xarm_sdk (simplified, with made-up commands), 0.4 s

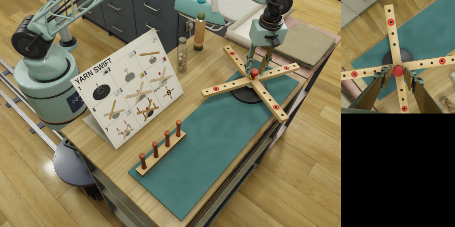R 941 337 153, 0 0 -100, -88 -47 0, 47. Base. Camera 950 -652 995, -25 56 -79, 92 40 0
arm.set_servo_cartesian([941.2, 337.0, 153.3, -180.0, -0.1, -62.2])
arm.set_gripper_position(228)
base.move(0.0, 0.0, 0.0)

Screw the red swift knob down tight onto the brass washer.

arm.set_servo_cartesian([941.2, 336.8, 153.4, -180.0, -0.1, -24.9])
base.move(-0.2, 0.1, 0.0)
